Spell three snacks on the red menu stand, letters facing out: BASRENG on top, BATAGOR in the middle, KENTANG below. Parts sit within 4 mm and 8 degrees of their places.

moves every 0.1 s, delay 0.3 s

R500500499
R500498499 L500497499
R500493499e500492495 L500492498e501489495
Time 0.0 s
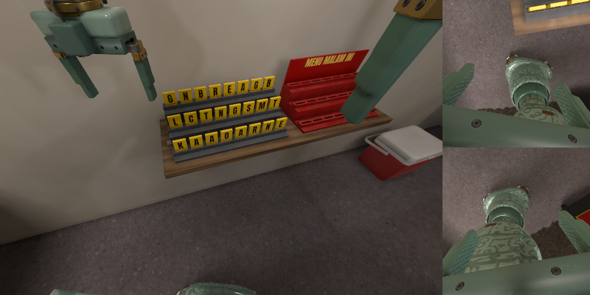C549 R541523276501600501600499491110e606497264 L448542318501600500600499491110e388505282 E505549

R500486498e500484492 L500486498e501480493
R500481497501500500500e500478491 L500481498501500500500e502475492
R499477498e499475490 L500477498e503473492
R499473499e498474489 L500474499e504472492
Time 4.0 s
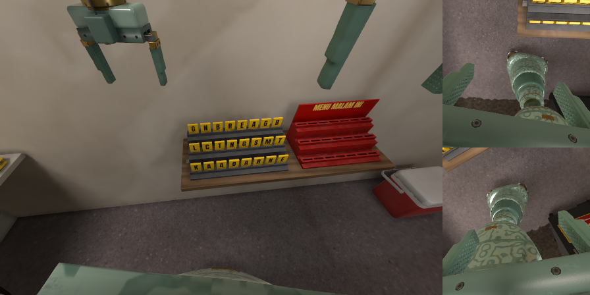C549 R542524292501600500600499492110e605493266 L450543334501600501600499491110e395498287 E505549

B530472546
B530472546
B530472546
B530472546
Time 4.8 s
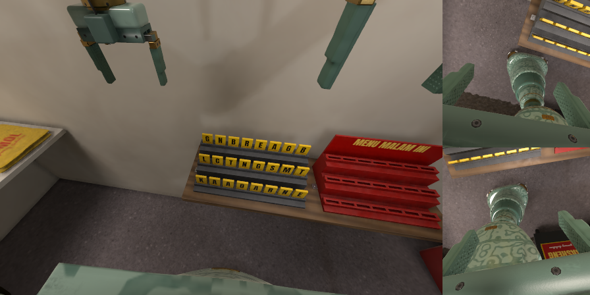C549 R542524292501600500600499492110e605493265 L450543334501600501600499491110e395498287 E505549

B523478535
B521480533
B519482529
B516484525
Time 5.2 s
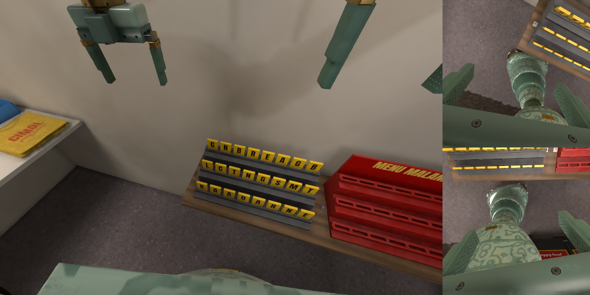C549 R542524292501600500600499492110e605493265 L450543334501600501600499491110e395498287 E505549

B514486522
B511489518
B508492513
B505495508
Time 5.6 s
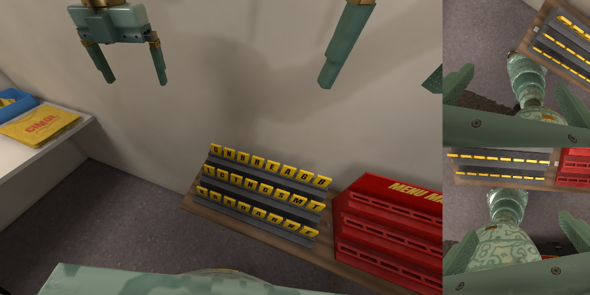C549 R542524292501600500600499492110e604493264 L450543334501600501600499491110e395498287 E505549

B503497504
hold
hold
hold
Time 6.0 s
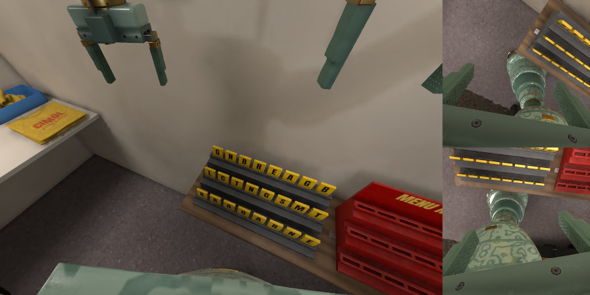C549 R542524292501600500600499492110e605493265 L450543334501600501600499491110e395498287 E505549

E488502
E462506
E429512
E399517
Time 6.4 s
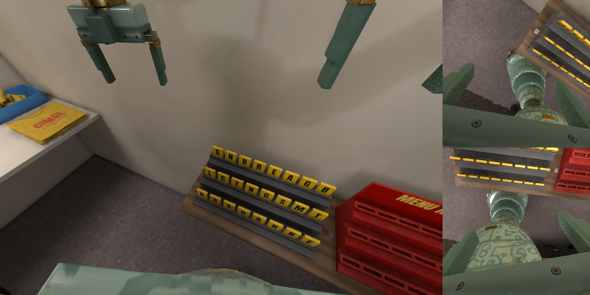C549 R542524293501600500600499493110e605493267 L449543333501600501600499492110e395498286 E504549

E382520
E383520
E401517
E434511
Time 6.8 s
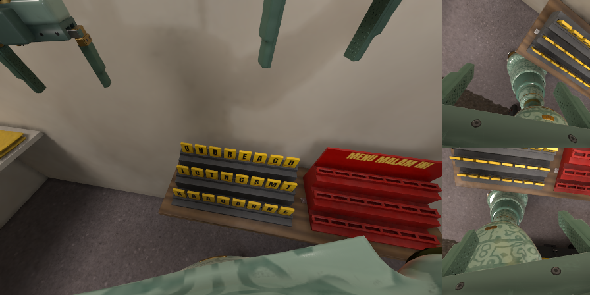C553 R515522306501600501596499530110e583492304 L413541309501600501596499529110e380497246 E483552

hold
hold
hold
hold
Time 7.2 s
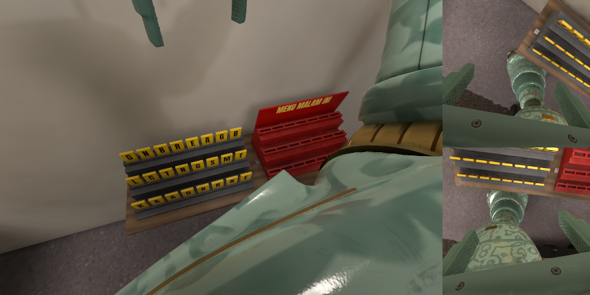C556 R487521308500600501580499560110e552491330 L391540277500600501580499560110e381496206 E463556

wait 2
R502504502500508500460 L500506495
R503509504500516500460 L500515488
R504513506500518500460 L500524482
R505517508500519500460 L500531476
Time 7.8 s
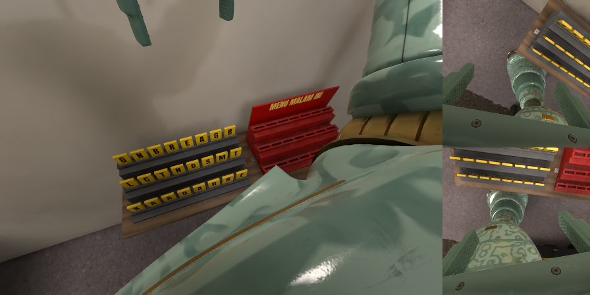C556 R486521308500600501580499560110e550491331 L390540275500600501579499561110e381496203 E462556

R506522510500519500461 L500536472
R508526512500518500500 L501539470
R509528513500518500500 L501541469
R509529514500519500500 L500540469
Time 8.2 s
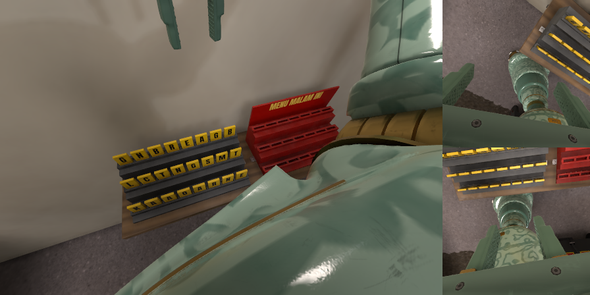C556 R488528312500600501594499535023e554497334 L390552267500600501579499561110e376504194 E462556

R509530514500519500500 L500540469
R509530514500518500500 L500541469
R509529514500518500500 L500540469
R508529515501518500500 L500539470
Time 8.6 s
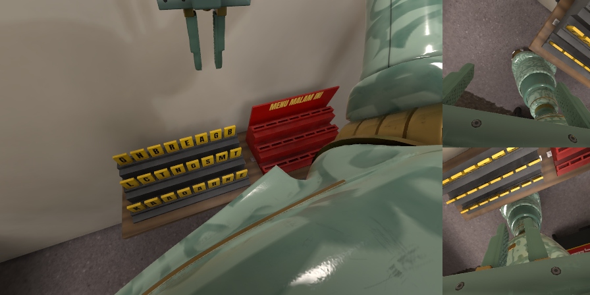C556 R492541318500600500600500508023e560506338 L389570253500600501579499562110e373516181 E462556

R508530515501519500500 L500536472
R509530514500519500500 L500531476
R509530514500518500500 L501523482
R509529514500518500500 L501515488
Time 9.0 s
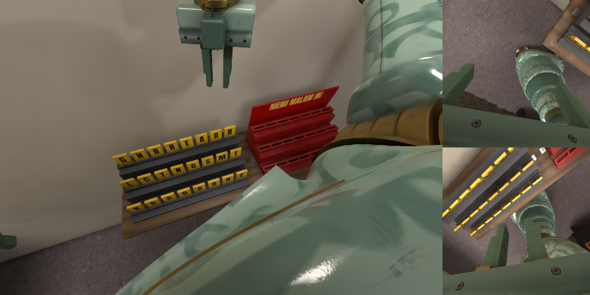C556 R495555324500600500598500480023e566515339 L389588240500600501579499562110e374527168 E462556

R509530515500519500500 L500508494
R508530515500518500500
R508530515500518500500
R508529514500519500500
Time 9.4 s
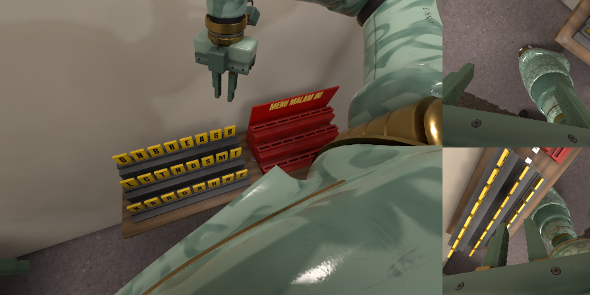C556 R499568331500600500588500453023e572523339 L389598233500600501579500562110e376532163 E462556

R508529514501519500500
R508530514501518500500
R507531514500518500500
R506531513500518500500
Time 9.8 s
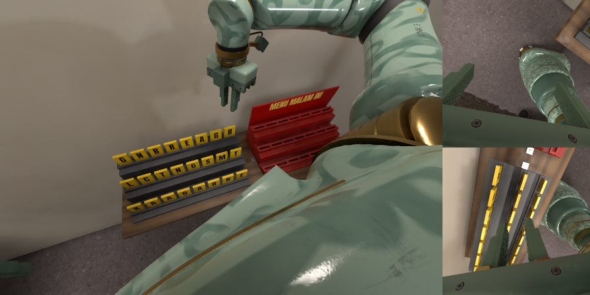C556 R503582337500600500571500430023e576530338 L389598233500600501579500562110e376532163 E462556

R505529512500518500500
R504527511500518500500
R502523508501515500500
R501518506501510501500
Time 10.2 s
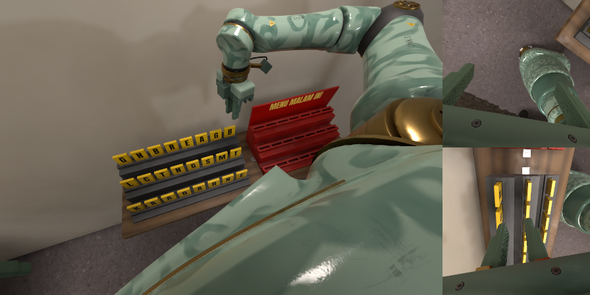C556 R506596343500600500549499413023e578535337 L389598233500600501579500562110e376532163 E462556

R500513504500505501500
R500509502500502500500
R500504501
R500501500
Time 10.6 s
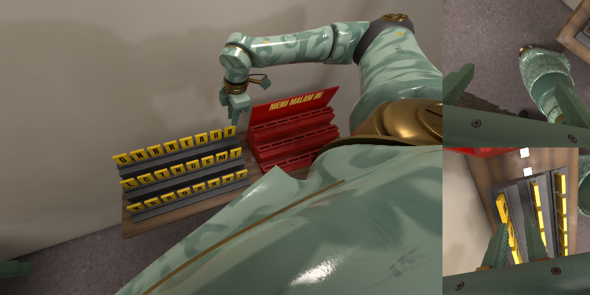C556 R507605347500600500531500405023e578539337 L389598233500600501579500562110e376532163 E462556

hold
hold
R499507504500499500500
R498514509500498500500
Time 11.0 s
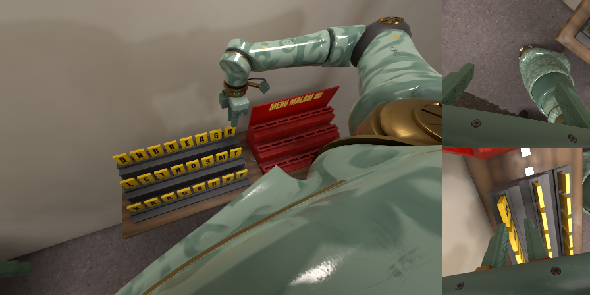C556 R507607347500600500530500405023e578539337 L389598233500600501579500562110e376532163 E462556

R498520512501498500500
R498524511
R499527507
R500527502
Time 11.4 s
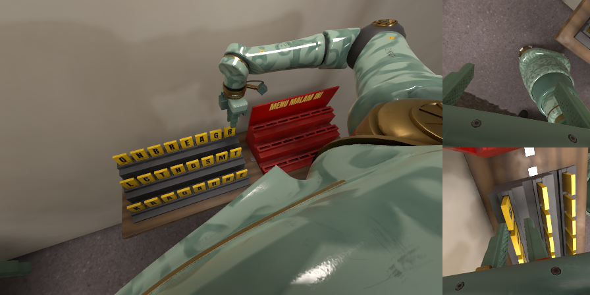C556 R506613350500600500533500405023e576541338 L389598233500600501579500562110e376532163 E462556

R500523500
R500517500
R500508500
hold
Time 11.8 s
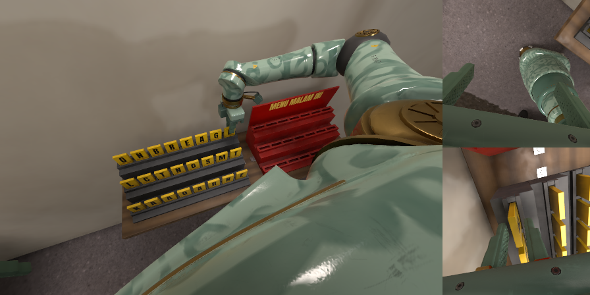C556 R506623352501600501533500406023e574545339 L389598233500600501579500562110e376532163 E462556

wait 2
R500500500
R500500500500499500477
hold
R501499499500500500500
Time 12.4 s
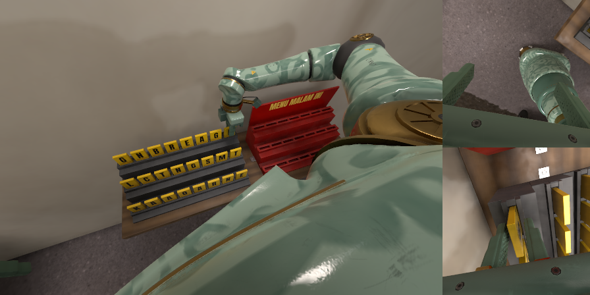C556 R506627352500600501533501406023e573547339 L389598233500600501579500562110e376532163 E462556

R501500499
R500499500
R500496500
R500492499
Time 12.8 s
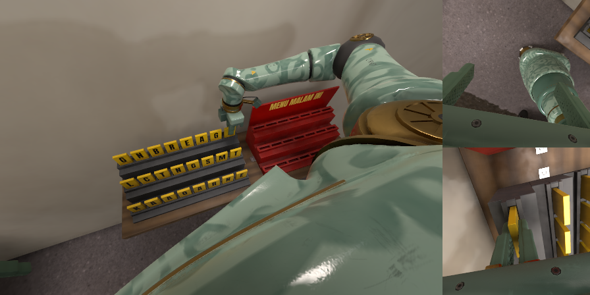C556 R506627352500600501534501406008e573547339 L389598233500600501579500562110e376532163 E462556

R500488499
R500480499
R501470498
R503466495
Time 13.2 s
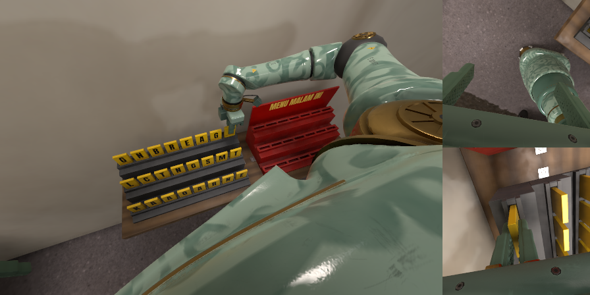C556 R506624352500600501533501406008e574545339 L389598233500600501579500562110e376532163 E462556

R506467489
R514473490
R526482497
R538490505
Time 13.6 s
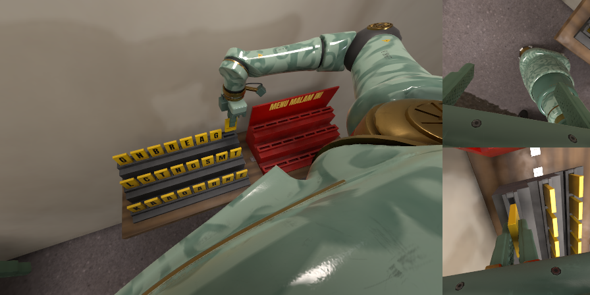C556 R507610350500600501533501406008e578540337 L389598233500600501579500562110e376532163 E462556

R545496510
R547499514
R546502516
R537506517
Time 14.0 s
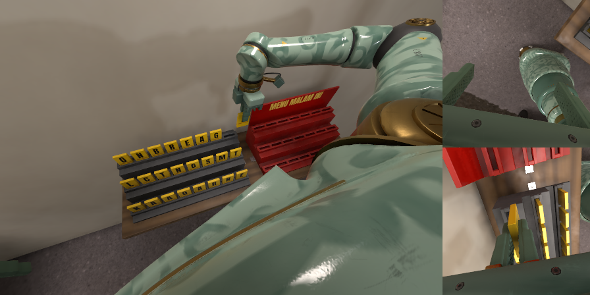C556 R522605351500600501533501406008e591538329 L389598233500600501579500562110e376532163 E462556

R524512518
R512519517
R502527513
R498528508
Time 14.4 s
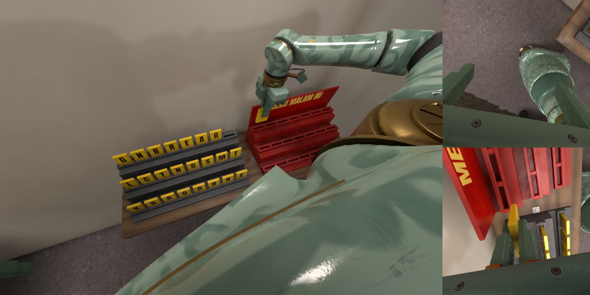C556 R538608358500600500533500406008e599537322 L389598233500600501579500562110e376532163 E462556

R498522503
R499513500
R500505500
hold
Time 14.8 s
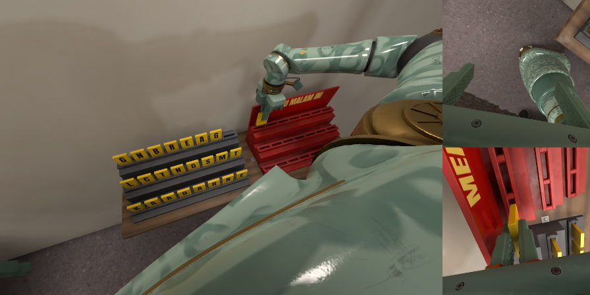C556 R539619362501600500533500406008e596539325 L389598233500600501579500562110e376532163 E462556

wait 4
R500498500
hold
hold
hold
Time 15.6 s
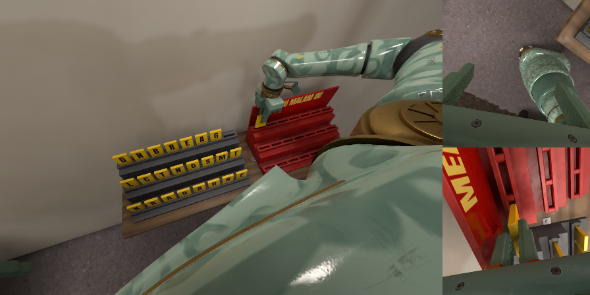C556 R539620362500600500533500406008e596540325 L389598233500600501579500562110e376532163 E462556

R500501500
R500503501
R500505501
R500505501
R500505501
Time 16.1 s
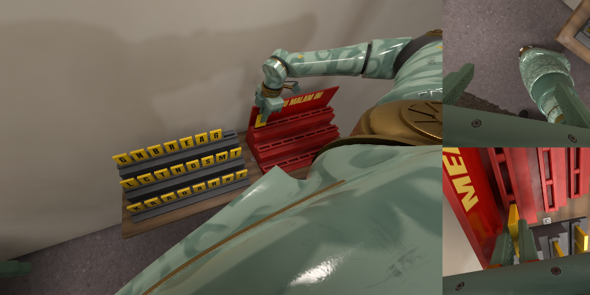C556 R539620362500600500533500406008e596540325 L389598233500600501579500562110e376532163 E462556

R500505500
R501505500
R501505500
R500505499
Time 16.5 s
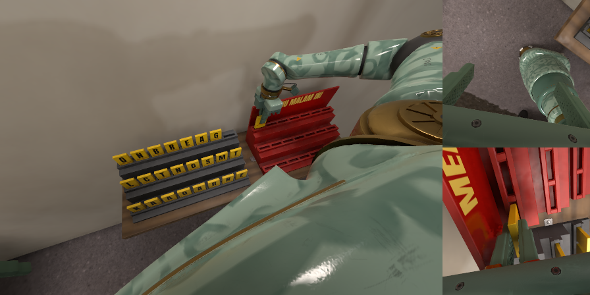C556 R539623363500600500533500406008e595540326 L389598233500600501579500562110e376532163 E462556

R500505499
R500505500
R500505500
R500504500
